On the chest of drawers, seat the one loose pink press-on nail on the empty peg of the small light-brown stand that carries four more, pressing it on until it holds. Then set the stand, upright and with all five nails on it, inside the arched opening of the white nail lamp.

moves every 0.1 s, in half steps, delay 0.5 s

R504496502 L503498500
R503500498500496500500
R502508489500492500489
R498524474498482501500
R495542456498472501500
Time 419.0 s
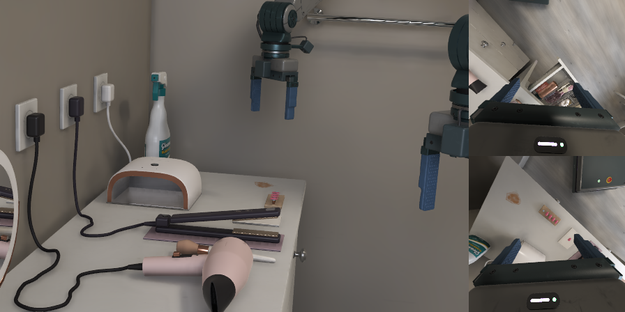C512 R526572691500600500561500421110e574481760 L577568484500600500561500420110e647537537

R493558440500464500500
R490568426501458502485
R490574416501454502479
R489578411501450502500
R489580411501448502460
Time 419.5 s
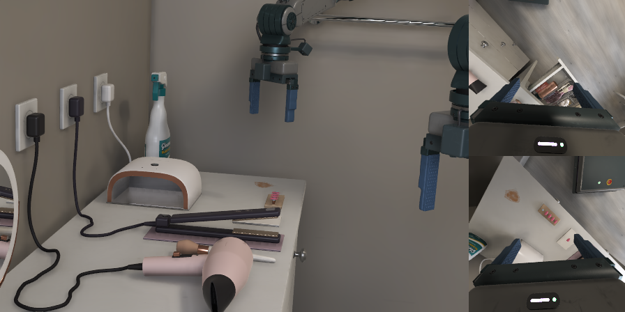C512 R526574689500600500565500424110e577492760 L577568484500600500561500420110e647537537

R488580412501448502460
R489578414500448500479
R489578414500450500500
R489578421500452500500
R492578432501460502500
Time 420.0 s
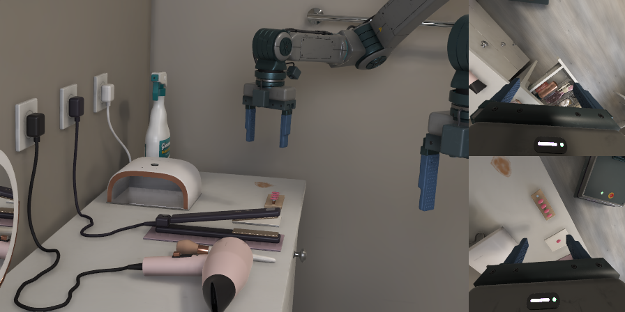C512 R523588675500600500584500445068e588533742 L577569484500600500561500420110e647537537

R495570449501468502500
R499556468
R501538484
R501520494
R500508497498498501500
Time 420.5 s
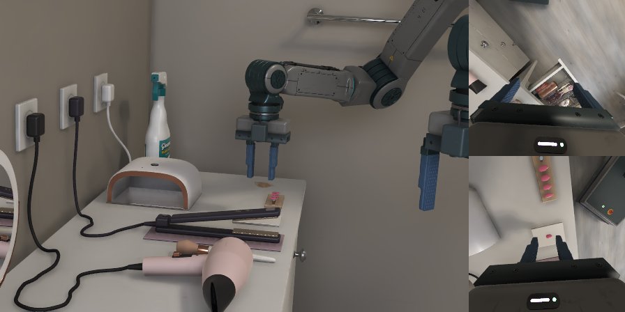C512 R521603659501600500597499475036e592553716 L577568484500600500561500420110e647537537

hold
hold
hold
hold
hold
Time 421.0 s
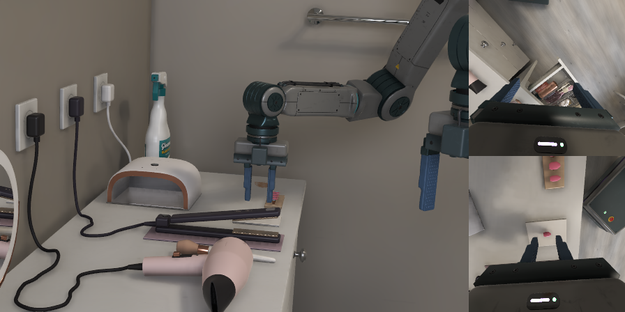C512 R520613654500600500599500486036e595558705 L577568484500600500561500420110e647537537

R504494502
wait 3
R503496500
hold
hold
R502500499
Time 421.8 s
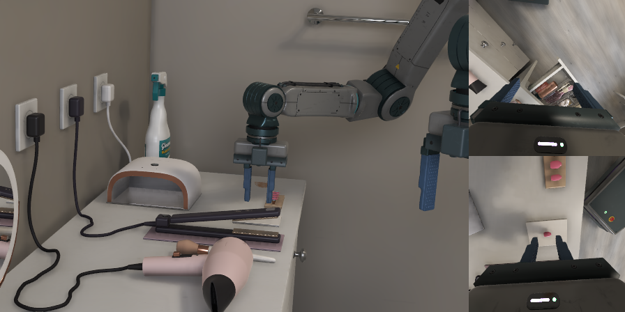C512 R520613654500600500599500487036e595558705 L577568484500600500561500420110e647537537

R503506498
R502516496
R502524496
R502532496
R500534497
R500532497
R502526499
R502520499
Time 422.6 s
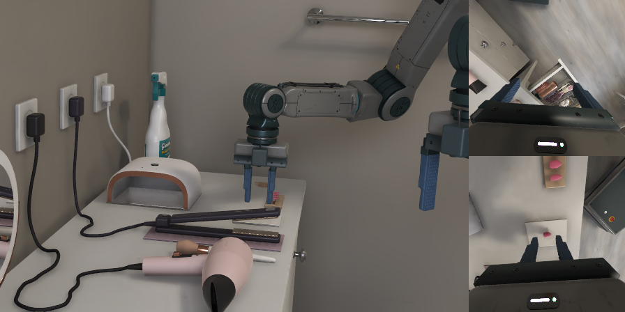C512 R520614654500600500599500487036e595559705 L577568484500600500561500420110e647537537

R503514500
R503508500
R502504499
hold
hold
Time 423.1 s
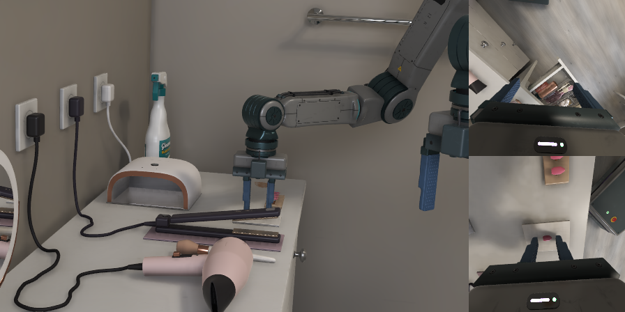C512 R520620653500600500599500487036e596560702 L577568484500600500561500420110e647537537

hold
hold
R503498500
R503496500500500500497
hold
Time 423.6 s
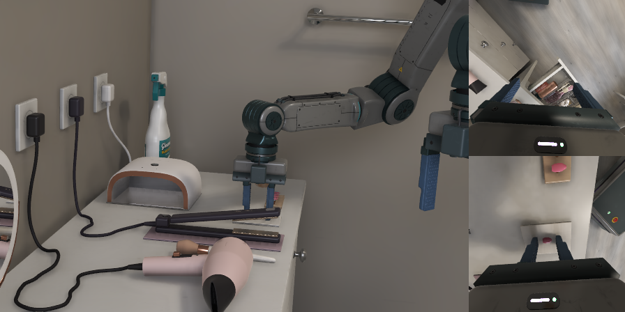C512 R520622653500600500599500487036e597560702 L577568484500600500561500420110e647537537

hold
hold
R503496500500500500497
hold
R500496500500500500497
hold
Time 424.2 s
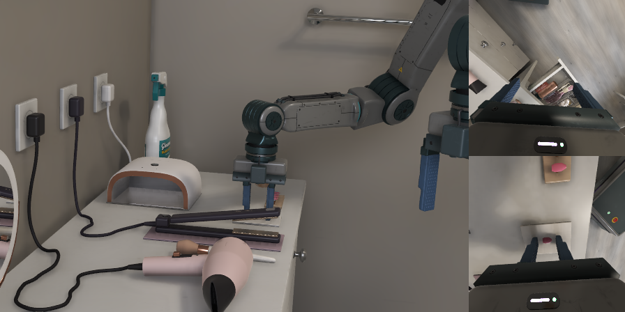C512 R520622653500600500599500487034e597560702 L577569484500600500561500420110e647537537

R500496500500500500497
hold
R503496500500500500497
hold
R503496500500500500497
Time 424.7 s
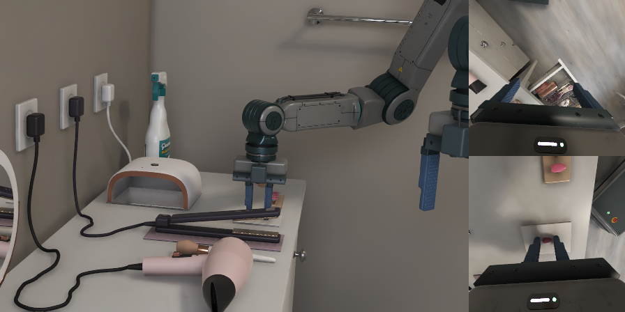C512 R520622653500600500599500487027e597560702 L577568484500600500561500420110e647537537

hold
R503498500500500500497
hold
R502496499
R502490499
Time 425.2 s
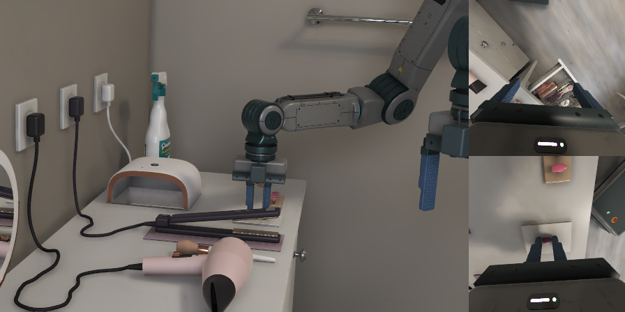C512 R520622653500600500599500487018e596560702 L577568484500600500561500420110e647537537

R503480500
R503468508
R508458521
R516458548
R523464575
R531474603
R536482623
R538486633
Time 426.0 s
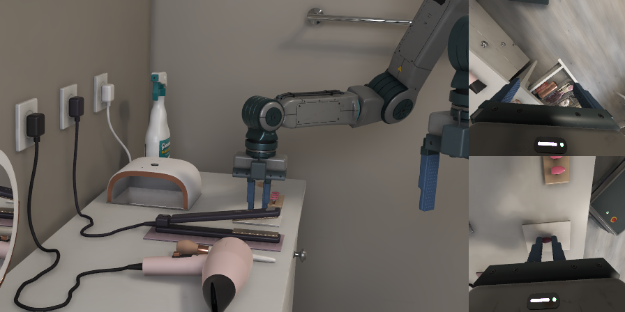C512 R520620654500600500599500487018e596560702 L577569484500600500561500420110e647537537

R541488636500500500500
R540488635
R538488626
R531490603
R524490577
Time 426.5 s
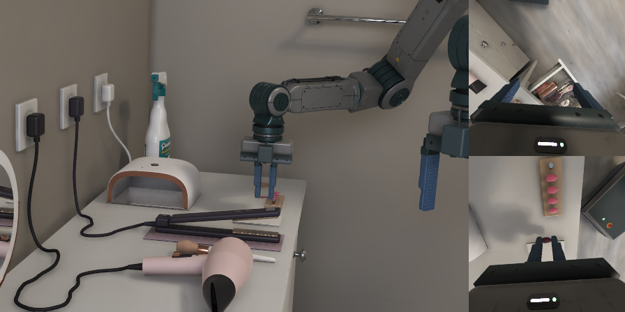C512 R524614670500600500599500487018e598554720 L577568484500600500561500420110e647537537

R516492545
R509494523
hold
hold
hold
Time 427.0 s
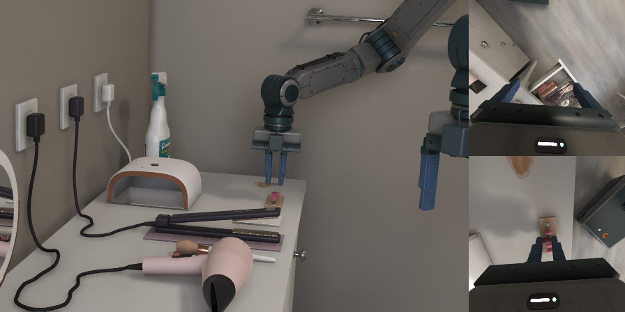C512 R531613694500600500599500487018e599535747 L577568484500600500561500420110e647537537

R503502500
R503506500
R503514500
R504520499
R503522500
R503522500
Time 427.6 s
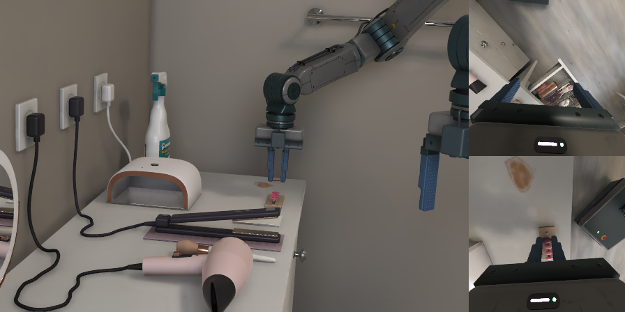C512 R532612698500600500599500487018e599529753 L577568484500600500561500420110e647537537

R503518500
R503514500
R503510500
R503508500
R502506499
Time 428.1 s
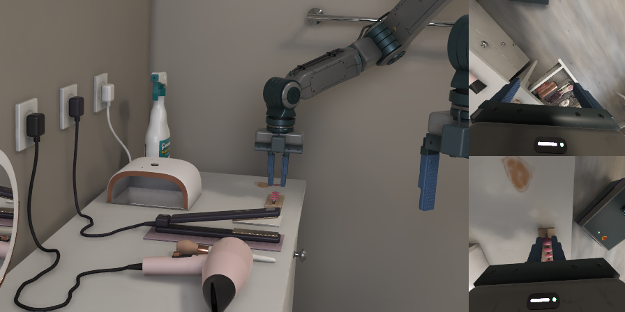C512 R532616698500600500599500487018e600532751 L577568484500600500560500420110e647537537

hold
R502496499
R503490500
R503486500
R503486500
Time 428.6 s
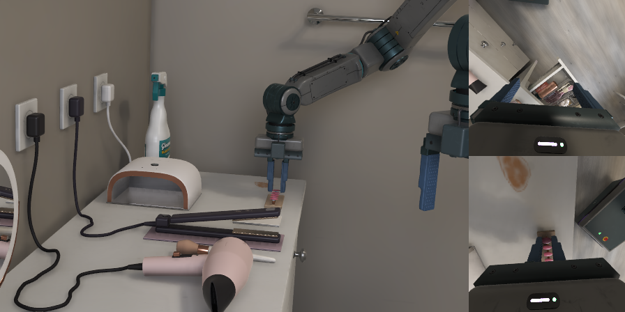C512 R532619698500600500599500487018e602534749 L577568484500600500561500420110e647537537

hold
hold
hold
hold
R503496500500500500495
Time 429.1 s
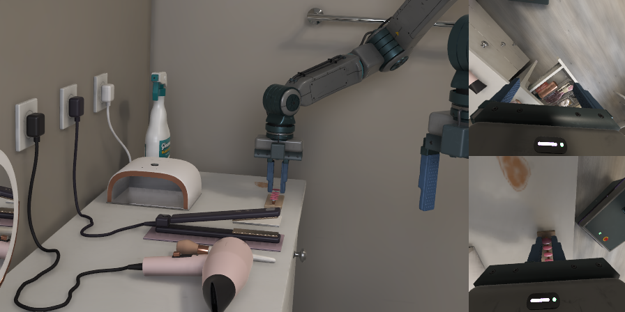C512 R532619698500600500599500487018e602534749 L577569484500600500561500420110e647537537

R503498500
R503500500
R503504500
R502506499
R503506500
R503506500
R503504500
R503504500
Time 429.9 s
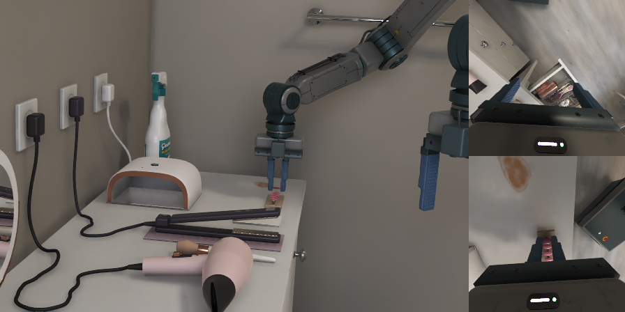C512 R532618698500600500599500487018e601534749 L577568484500600500561500420110e647537537

hold
hold
hold
R501498502
R501494502
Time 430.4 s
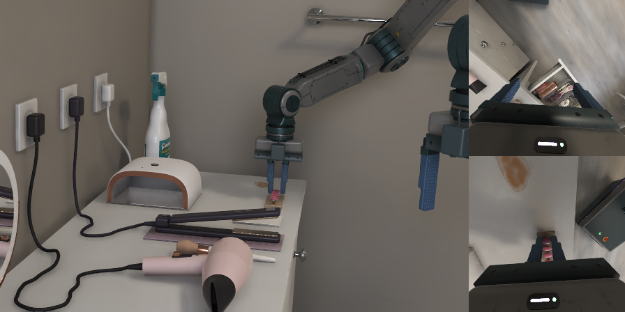C512 R533620698500600500599500487018e602535749 L577568484500600500561500420110e647537537

R501490502
R503488500
hold
hold
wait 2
R502496499
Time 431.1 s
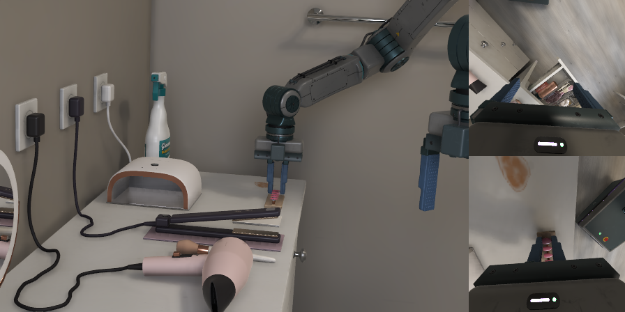C512 R532620698500600500599500487018e602535749 L577569484500600500561500420110e647537537

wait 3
R503500500
R502502499498500501518
hold
R502500499
hold
R503498500
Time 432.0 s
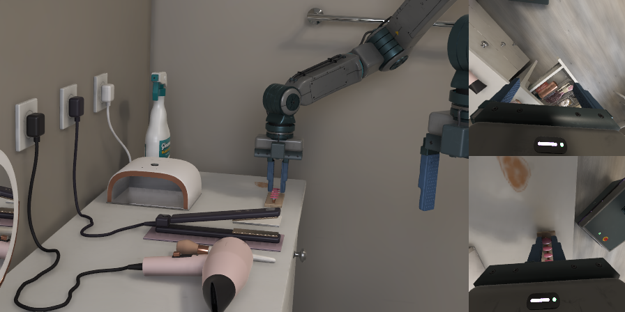C512 R532619698500600500599500487018e602534749 L577568484500600500561500420110e647537537

hold
R503496500501500502540
R503492500501502502540
R502486499500504500540
R503480498500512500534
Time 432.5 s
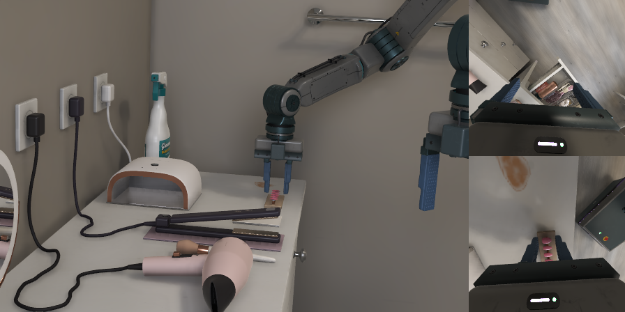C512 R532619698500600499599500487036e602535749 L577568484500600500561500420110e647537537

R504478495500520500500
R505482494500532500500
R506488491500542500500
R507492490500550500500
R506496488500552500500
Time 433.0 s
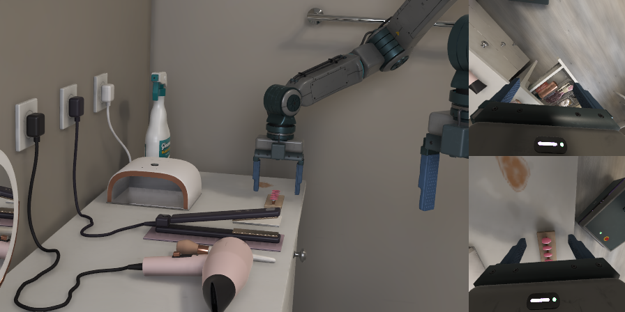C512 R532619698500600500599500486097e602534749 L577568484500600500561500420110e647537537

R506496488500554500500
R506498488500554500500
R506498488500554500500
R509498488500554500500
R509496488500554500500
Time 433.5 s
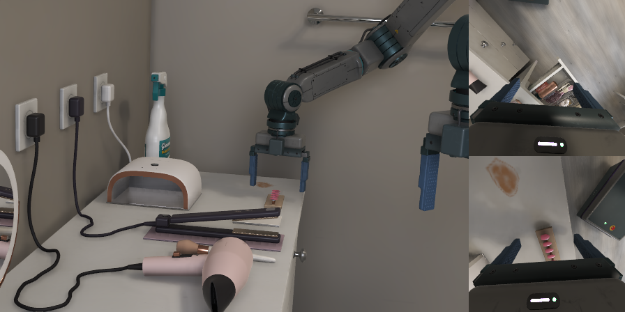C512 R533617697500600500594500466110e601533750 L577568484500600500561500420110e647537537

R509496488500556500500
R506496488500556500500
R506498488500554500500
R506498488500554500500
R509498488500554500500
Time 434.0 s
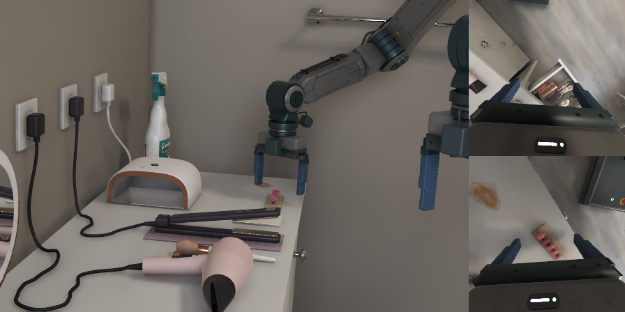C512 R534617695500600500576500435110e602535749 L577568484500600500561500420110e647537537

R509498488500554500500
R509498488500554500500
R506498488500554500500
R506498488500554500500
R506496488500554500500
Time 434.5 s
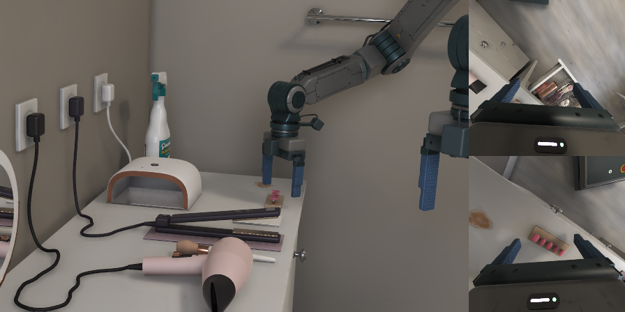C512 R535617692500600500548500412110e603537747 L577568484500600500561500420110e647537537

R506496488500550500500
R506496491500542500500
R505498494500530500500
R505498496500518500500
hold
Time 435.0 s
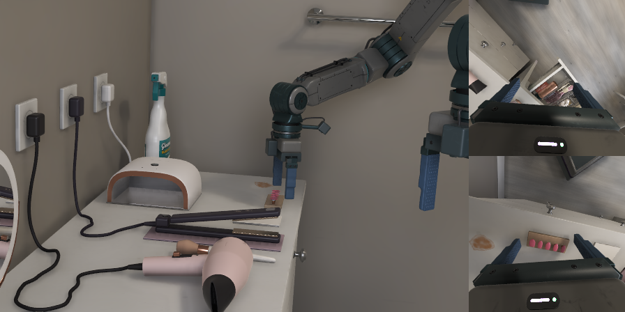C512 R536617690500600500514500401110e604538746 L577568484500600500561500420110e647537537

hold
hold
hold
R503502500
R503506500
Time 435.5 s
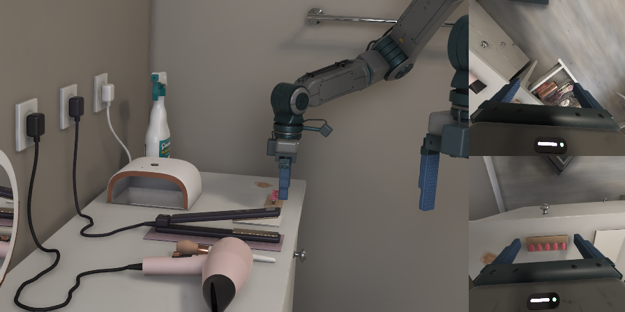C512 R536617689500600500488500401110e604540745 L577568484500600500561500420110e647537537

R503516500
R502524499
R502526499
R502526499
R501518502
R503512500
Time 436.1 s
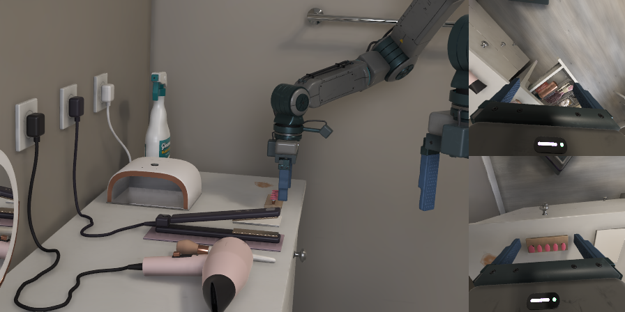C512 R536618689500600500487500401110e604540745 L577568484500600500561500420110e647537537

hold
hold
hold
R502498499500500500496
hold
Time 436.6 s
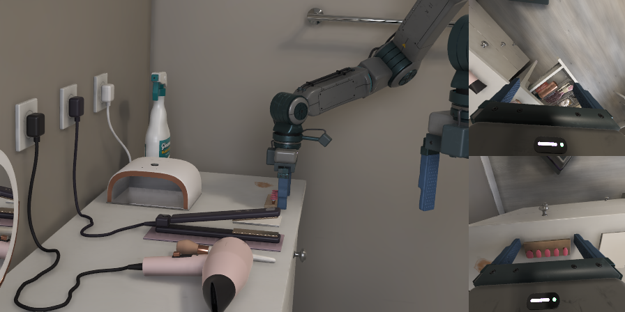C512 R536623689500600500487500401110e606543742 L577569484500600500561500420110e647537537

hold
hold
R501496502501502502496
hold
R503496500500500500496
R503496500500500500500
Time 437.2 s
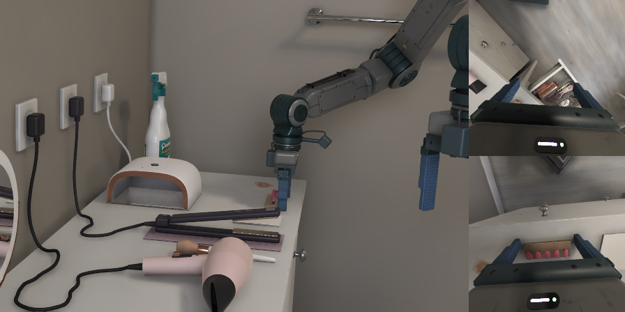C512 R536623688500600500487500401106e606544741 L577568484500600500561500420110e647537537

R503496500500500500496
hold
hold
R502490499
R500480497
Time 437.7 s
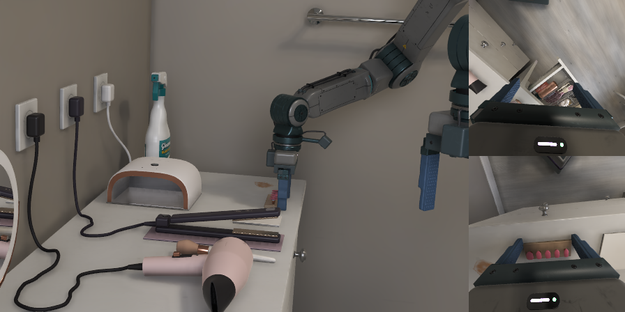C512 R536623689500600500486500401099e606544741 L577568484500600500561500420110e647537537

R492466496500506500500
R480456490500512500500
R459452481498524501500
R439452471500534500500
R424456464500544500500
R413456460500548500500
R410458459501550502500
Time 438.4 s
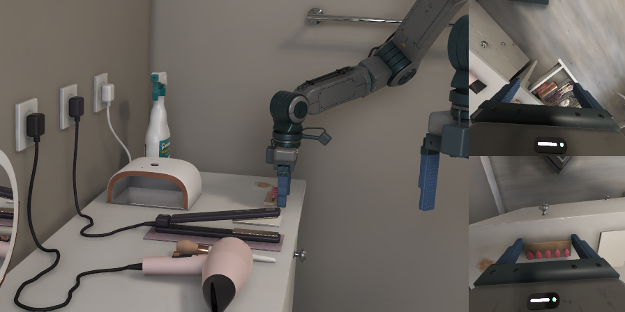C512 R536621688500600500485500401099e606543742 L577568484500600500561500420110e647537537

R410458459501552502500
R412458458500552503500
R413458460498552501500
R413456462500552500500
R413456462500552500500
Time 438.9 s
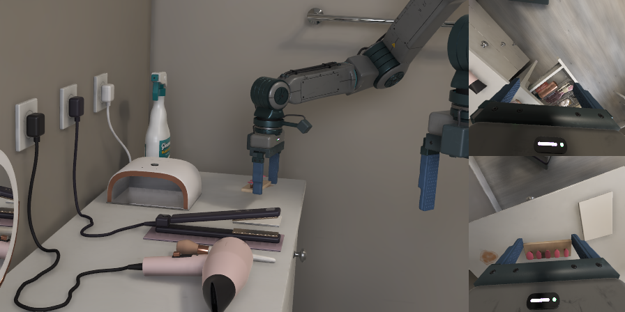C512 R523613683500600500461500408099e597544736 L577569484500600500561500420110e647537537

R414456464500552500500
R414456464501552502500
R414456464501552502500
R416456463501552502500
R414454464501550502500
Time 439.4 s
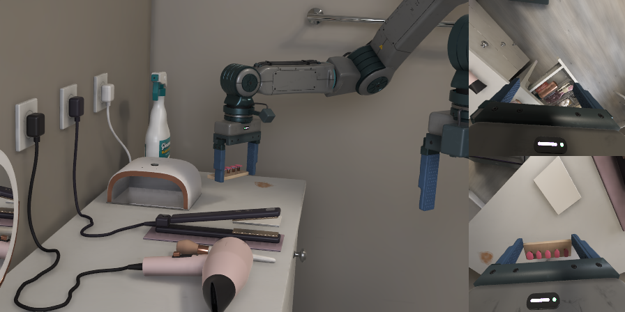C512 R506605675500600500433500426099e586546722 L577568484500600500561500420110e647537537

R414456461498550501500
R413456462498550501500
R411456464501552502500
R411456464501552502500
R412456465501552502500
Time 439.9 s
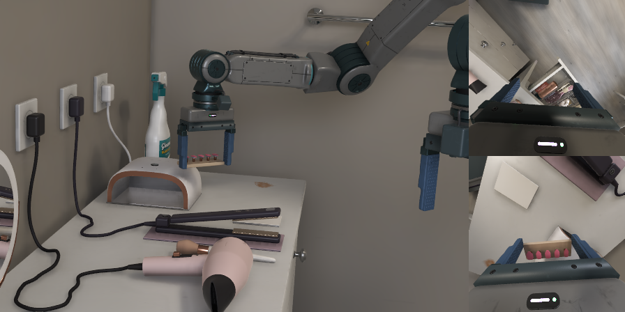C512 R489598669500600500411500454099e573545707 L577568484500600500561500420110e647537537

R413456467501550502500
R419460468500548500500
R433464473501540502500
R452472478500530503500
R473480487
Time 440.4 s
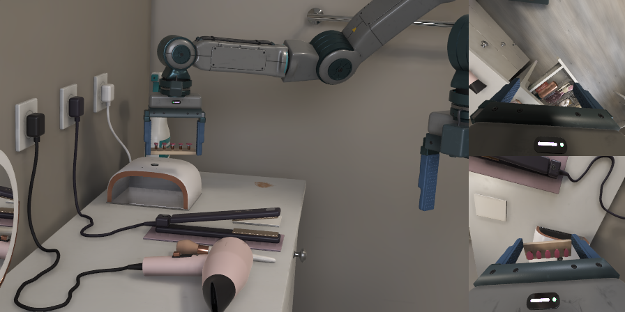C512 R471591662500600500401500486099e560537690 L577568484500600500561500420110e647537537

hold
hold
hold
hold
R504496499
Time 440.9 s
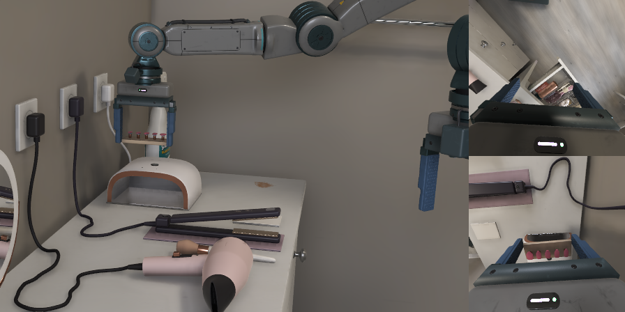C512 R457585656500600500401500514099e547520675 L577569484500600500561500420110e647537537

hold
R504502499e493492490 L504504499e498502497
R506514501e493504490 L504516499e498514497
R506532501e492518489 L503534500e498530497
R504548499500500500500e492530489 L503550500e499542498
R504558499e493536488 L502560499e497550500
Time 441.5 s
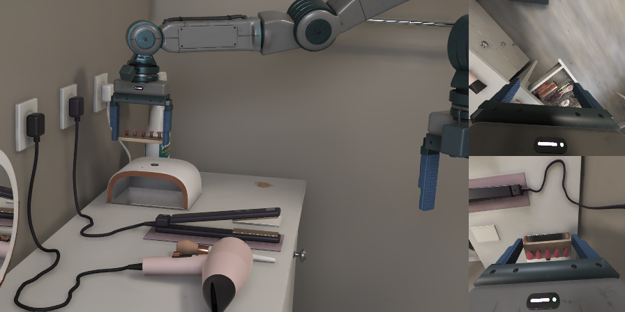C512 R456584656499600500401499516099e545518673 L577569484500600500561500420110e647537537

R504554499e493542490 L502558499e496552498
R504552499e494546492 L502554499e496552498
R506550501e495548494 L503552500e496554498
R506552501e495548494 L503552500e496554498
R506552501e495548494 L503554500e496554498
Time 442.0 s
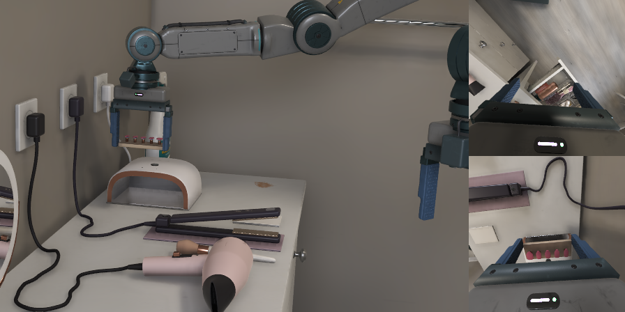C512 R456589656500600500401500516099e545520673 L577573484500600500561500420110e647541537

R506552501e495548494 L503554500e496554498
R506552501e495548494 L503554500e498552497
R506550501e495548494 L503552500e498552497
R506548501e495548494 L503552500e498552497
R506548501e495548494 L503550500e498552497
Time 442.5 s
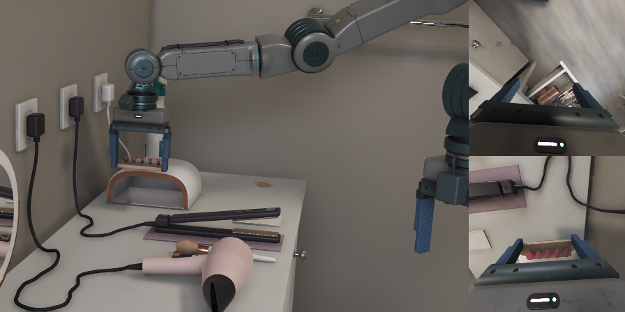C512 R456600656500600500401500515099e544530672 L577584484500600500561500420110e647551537

R504548499e495548494 L503550500e498552497
R504542499e496550495 L503544500e495550496
R504530499e498544497 L502534499e495542496
Re498528497
hold
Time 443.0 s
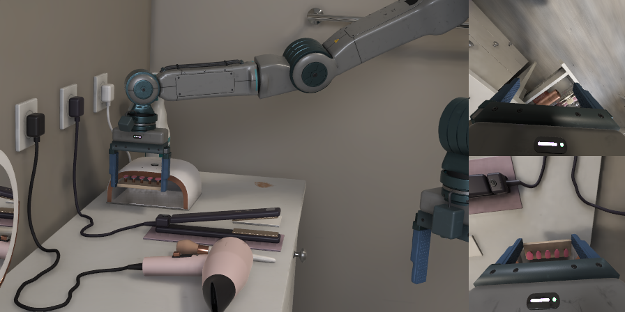C512 R456611656500600500401500515099e545541672 L577595484500600500561500420110e647562537

L504500499
hold
hold
hold
R506500508
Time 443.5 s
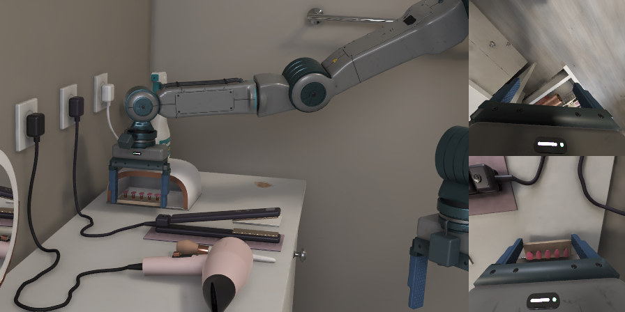C512 R456619656500600500401500515099e545551673 L577603484500600500561500420110e647571537

R509500516
R513504531
R512506541
R514508542
R510508537
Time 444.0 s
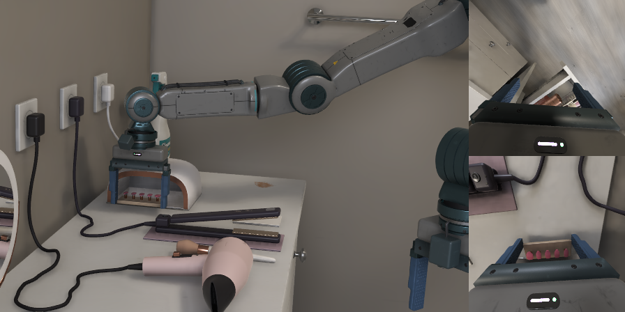C512 R456619656500600500401500516099e545552673 L577603484500600500561500420110e647572537

R510508527 L503498500
R507506520
R506504511
R505504506
hold
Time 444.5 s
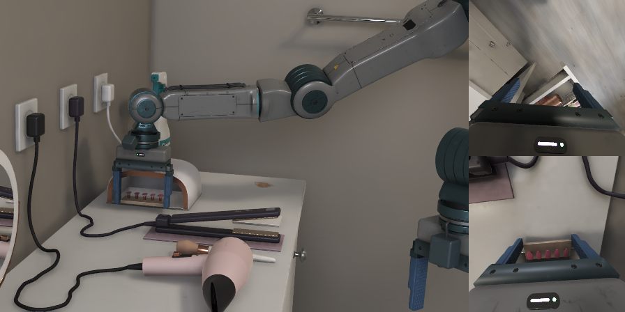C512 R457621662500600500401500516099e546555677 L577603484500600500561500420110e647572537

hold
hold
R503498500500498500511
hold
hold
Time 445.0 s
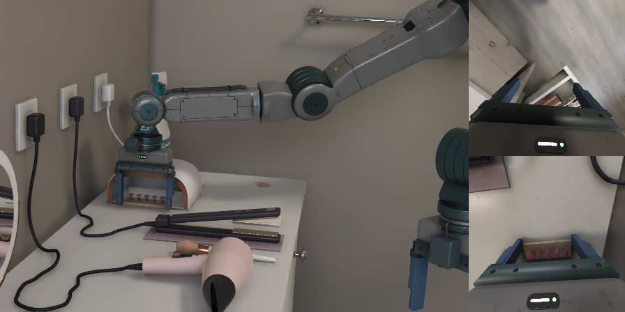C512 R458622665500600500401500516099e547556680 L577603484500600500561500420110e647572537

R504498499500500500500
hold
R504496499
hold
R504496495
R502494489
